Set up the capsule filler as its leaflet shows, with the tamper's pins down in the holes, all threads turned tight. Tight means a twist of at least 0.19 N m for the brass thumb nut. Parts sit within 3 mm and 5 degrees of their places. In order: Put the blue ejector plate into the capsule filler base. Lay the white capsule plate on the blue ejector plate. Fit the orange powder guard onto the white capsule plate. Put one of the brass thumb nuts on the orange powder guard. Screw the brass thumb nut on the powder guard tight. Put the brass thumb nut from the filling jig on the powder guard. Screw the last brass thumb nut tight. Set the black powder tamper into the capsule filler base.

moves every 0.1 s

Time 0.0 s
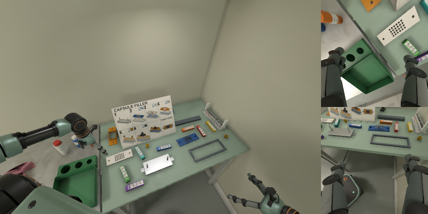C542 R595666294459559570585497552126t500425646i512574647m488574647e611607178 L407667341500600500595500468126t500575645i512426647m488426647e373579275

R500499499 L500499499t500499500i500501500m500501500
R497500496499502500500 L507500502501502500500t500491500i500509500m500509500
R492501491497505500500 L520501508503505499500t500488500i500512500m500512500
R489502486495509500500 L534502513506510498500t500489500i500511500m500511500
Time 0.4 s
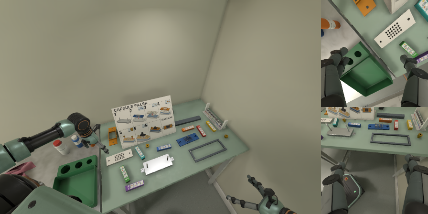C542 R593667291462561570588499548126t500425646i512574647m488574647e611606176 L412668344501600502593500464112t500565646i512436647m488436647e376587273

R489502483493512499500 L542503516508514498500t500492500i500511500m500511500
R489501483493515499500 L546504516510517498500t500493500i500511500m500511500
R489500483493517500500 L548504516511518498500t500494500i500511500m500511500
R490499484494518500500 L548504514511517499500t500494500i500511500m500511500
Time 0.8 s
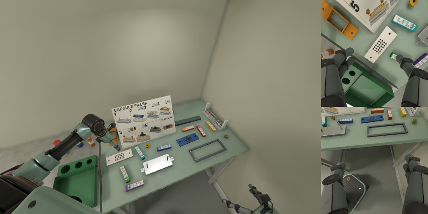C542 R589667285478568570596502529126t500425646i512574647m488574647e608603170 L431670351506599515582504443091t500557646i512449647m488449647e389610271

R491499484494518500500 L548504512511517499500t500494500i500511500m500511500
R491500483495518499500 L549504511511517500500t500493500i500511500m500511500
R491500483496518499500 L549504509511517500500t500492500i500504500m500504500
R491500483497519499500 L550505507511517501500t500491500i500505500m500505500
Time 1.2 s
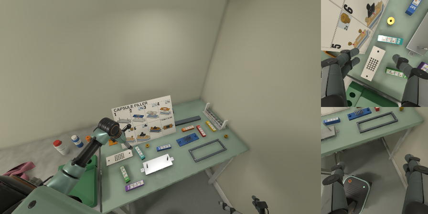C542 R585668279496573568600502503126t500425646i512574647m488574647e595607162 L451672356511595528566514426073t500548646i512459647m488459647e409626269

R491499483498519499500 L550505505512517502500t500491500i500504500m500504500
R490500483499518499500 L550505503512516502500t500491500
R490500483500518499500 L550504502512516502500t500498499i500505499m500505499
R491500484501516499500 L548504500512516503500t500489498i500512498m500512498
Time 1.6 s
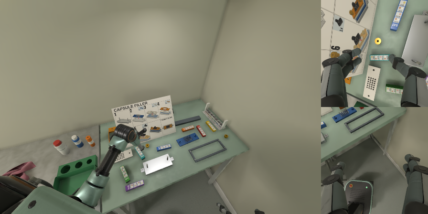C542 R582668272515574566597501477126t500425646i512574647m488574647e566612156 L472674358516590540547529416059t500540646i512464646m488464646e432635263

R492500484501512499500 L547505498513516504500t500496500i500503500m500503500
R494500488500507499500 L540504496511513503500t500499500i500497500m500497500
L531502496509510503500i500494501m500494501
L520502497506506502500
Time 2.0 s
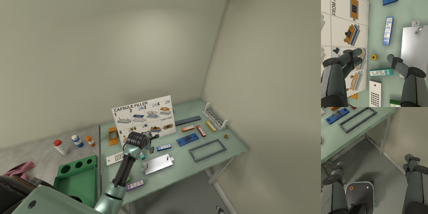C542 R580668268522573564595500468126t500425646i512574647m488574647e548609155 L488675357520584550530543415056t500537645i512464646m488464646e451637254

L509501499
hold
hold
hold
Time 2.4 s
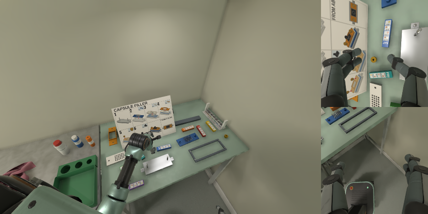C542 R580668268522573564595500469126t500425646i512574647m488574647e548609155 L489675357520584551529544415057t500538645i512463647m488463647e454637253

hold
hold
R500499499 L500499498
R499499499
hold
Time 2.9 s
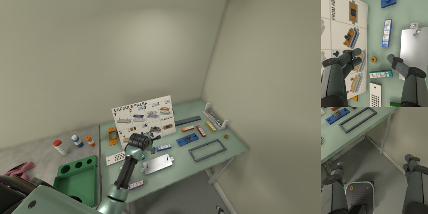C542 R580668268521573565595500469126t500425646i512574647m488574647e548609155 L489675357520584551530544415057t500538645i512463647m488463647e453637252

hold
hold
B500499500
B502494502
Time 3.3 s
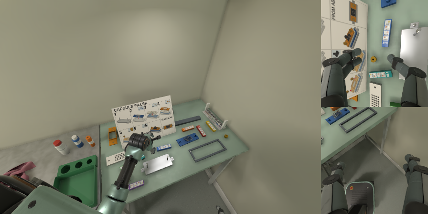C542 R580668268522573565595500469126t500425646i512574647m488574647e548609155 L489675357520584551530544415057t500538645i512463647m488463647e454637252

B507485505
L501499500 B512474508
B516463510
B519455513
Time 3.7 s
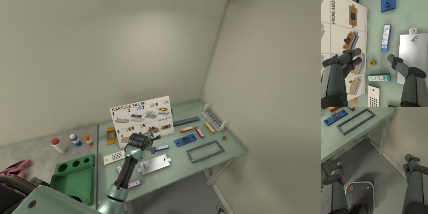C542 R581667268522573565595499468126t500425646i512574647m488574647e550609155 L490675357520584551530544415057t500538645i512463647m488463647e456637253

B523447515
B526441517
B527437518
B528436519
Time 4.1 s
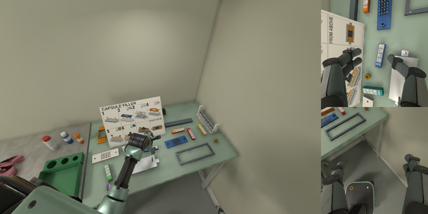C542 R580668268522573565595500469126t500425646i512574647m488574647e548609155 L489675357520584551530544415057t500538645i512463647m488463647e453637253

B529435520
B528438519
B526441517
B523446516
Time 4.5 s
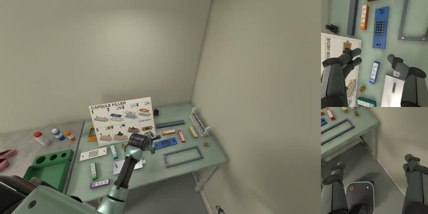C542 R580668268521573565595500469126t500425646i512574647m488574647e547609155 L488675357520584551529544415057t500538645i512463647m488463647e452637253

B520452514
B516462512
B513470509
B508482506
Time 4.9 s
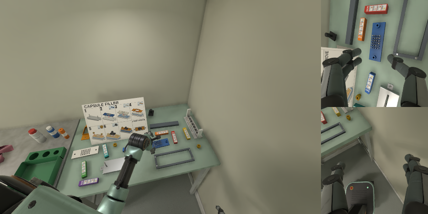C542 R579668268521573565595500469126t500425646i512574647m488574647e546609155 L488675357520584551529544415057t500538645i512463647m488463647e451637253

B504491502
hold
hold
hold
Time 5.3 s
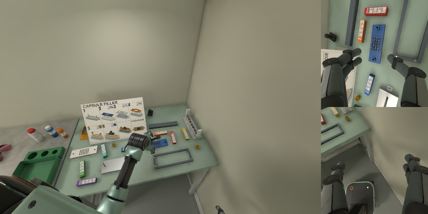C542 R580668268521573565595500469126t500425646i512574647m488574647e547609155 L488675357520584551530544415057t500538645i512463647m488463647e453637252

hold
hold
L504505506497500501500
L505511513494500502500
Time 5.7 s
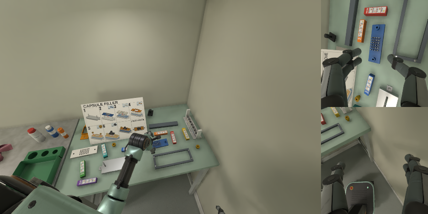C542 R580668268521573565595500469126t500425646i512574647m488574647e547609155 L489676358520585549529543415057t500538645i512463647m488463647e454637254

L505514518490500504500
L506515518486500506500
L506515517484500506500
L507516517484500507500
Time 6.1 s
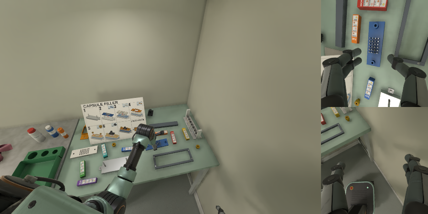C542 R580668268522573564595500469126t500425646i512574647m488574647e548609155 L492683365513593533527529408057t500538645i512463647m488463647e459635270

L506517516484500507500
L507517515484500506500
L505517513485500506500
L504518510486500506500
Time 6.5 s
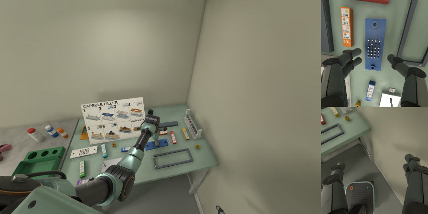C542 R580668268522573564595500469126t500425646i512574647m488574647e548609155 L494690371504599512525510404057t500538645i512463647m488463647e464626289

L502518506489500504500
L501517503493500503500
L500512500
hold
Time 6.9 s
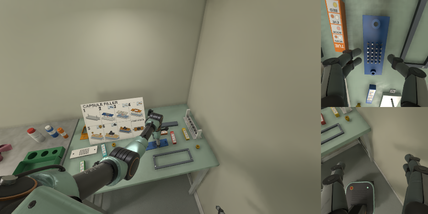C542 R580668268522573564595500469126t500425646i512574647m488574647e547609154 L495697373499600500525500403057t500538645i512463647m488463647e468618300

hold
hold
L498505499500500499500t500497500i500503500m500503500
L497510499t500495500i500505500m500505500
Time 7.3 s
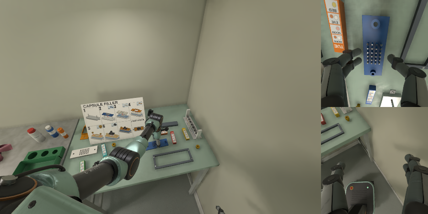C542 R580668268522573565595500469126t500425646i512574647m488574647e548609155 L495698373500600500525500403057t500537645i512464647m488464647e467618301

L497511499i500505500m500505500
L499507500t500495500i500505500m500505500
L499503499t500495500i500505500m500505500
Lt500495500i500505500m500505500
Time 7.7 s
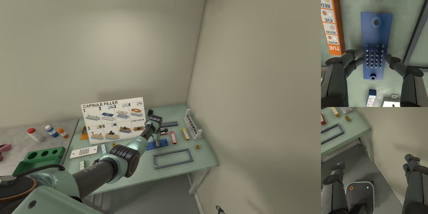C542 R580668268521573564595500469126t500425646i512574647m488574647e548609155 L494702373500600500525500403045t500531645i512470647m488470647e467617302

Lt500495500i500505500m500505500
Lt500495500i500505500m500505500
Lt500495500i500505500m500505500
Lt500495500i500505500m500505500
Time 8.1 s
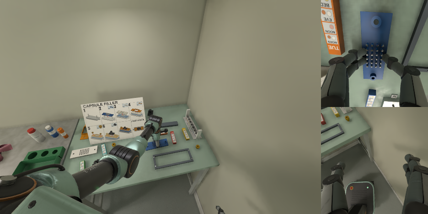C542 R580668268521573564595500469126t500425646i512574647m488574647e548609155 L494702372500600500525500403033t500525645i512475647m488475647e467617302

Lt500500501i500505500m500501500
Lt500493498i500505498m500505498
L500500499t500485494i500510496m500511496
Lt500477491i500515495m500516495
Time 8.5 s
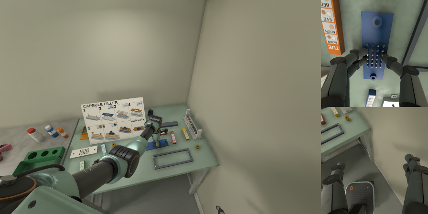C542 R580668268521573564595500469126t500425646i512574647m488574647e548609155 L494702372500600500525500403030t500524645i512477646m488477646e467617302

Lt500479492i500515495
Li500516495m500516495
Lt500483494i500514496m500514496
L499497499t500484494i500512496m500513496
L499488499
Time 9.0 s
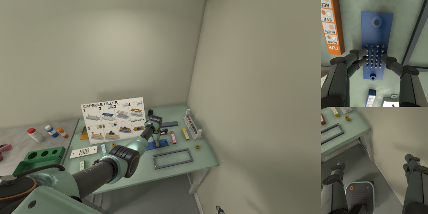C542 R580668268521573564595500469126t500425646i512574647m488574647e548609155 L494701372500600500525500403029t500523645i512477646m488477646e467617302

L496478499
L485474499
L470477498t500483494i500513496m500514496
L456482497499501500500t500481492i500515495m500515495
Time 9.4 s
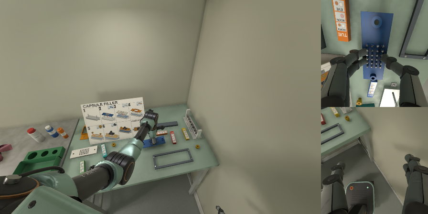C542 R580668268521573565595500469126t500425646i512574647m488574647e547609155 L486692372500600500525500403029t500523645i512477646m488477646e462622298

L447485497t500479491i500517494m500517494
L444488496t500478491i500518494m500518494
L444489494500501500500
L445489490
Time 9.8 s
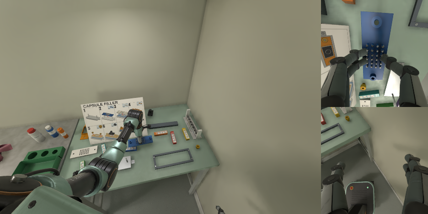C542 R580668268521573564595500469126t500425646i512574647m488574647e548609155 L463688370500600500523500403028t500523645i512478646m488477646e447626293

L446488487500501500500
L447487484
L448487481500501500500
L452488479
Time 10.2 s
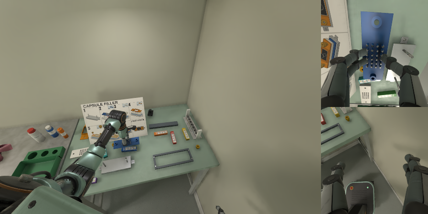C542 R580668268521573565595500469126t500425646i512574647m488574647e548609155 L442683364501600500522500402028t500523645i512478646m488477646e427627287

L459489480500501500500
L468490483
L479492488
L490495493
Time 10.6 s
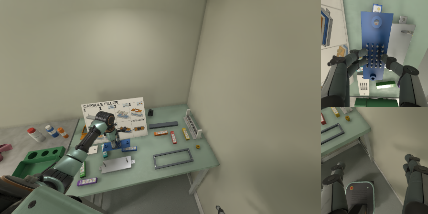C542 R580668268522573565595500469126t500425646i512574647m488574647e548609155 L430680358501600500521500402028t500523645i512478646m488477646e411623281

L497498497
hold
hold
L501496487
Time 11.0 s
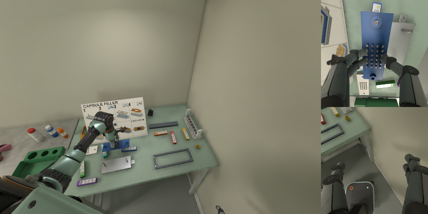C542 R580668268522573564595500469126t500425646i512574647m488574647e548609155 L430680357501600500521500402028t500522645i512478646m488477646e409622280

L502494474
L503494461
L504496457501500501500
L504501460
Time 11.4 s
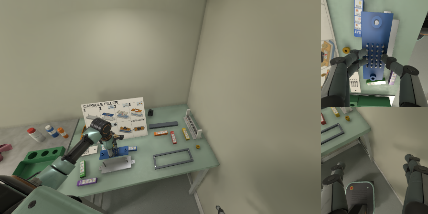C542 R580668268522573564595500469126t500425646i512574647m488574647e548609155 L431678342499600501521501402028t500523645i512478646m488477646e401620271

L504507469
L502511482500500500500
L501513491
L501508498
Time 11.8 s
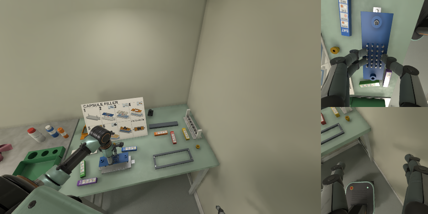C542 R580668268522573565595500469126t500425646i512574647m488574647e548609155 L432683336499600501521501402028t500523645i512478646m488477646e398620263

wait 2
L500499499
hold
L500500499
L501500499501500500500
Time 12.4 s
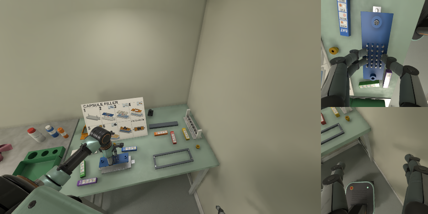C542 R580668268522573565595500469126t500425646i512574647m488574647e548609155 L432684336499600501521501402028t500523645i512478646m488477646e399620263

L501502499
L501503499
L500504499
L500504499
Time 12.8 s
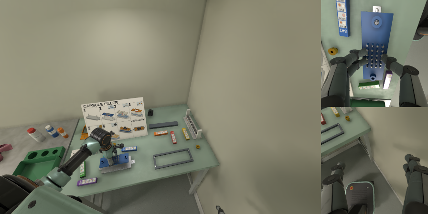C542 R580668268522573564595500469126t500425646i512574647m488574647e548609155 L432685335499600502521502402028t500523645i512478646m488477646e399621262

L500504499
L501504499
L501504500
L501504500
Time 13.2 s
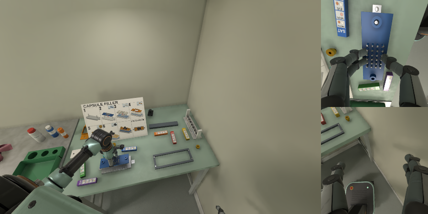C542 R580668268522573564595500469126t500425646i512574647m488574647e548609155 L432687335499600502521502402028t500523645i512478646m488477646e401622262

L500504499
L500503499
L500502499
L501501499
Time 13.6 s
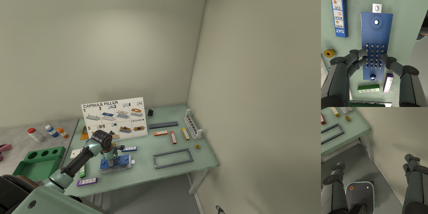C542 R580668268522573564595500469126t500425646i512574647m488574647e548609155 L432689335499600502521502402028t500522645i512478646m488477646e402623261

L500502499
L500504499
L500505499
L500506499
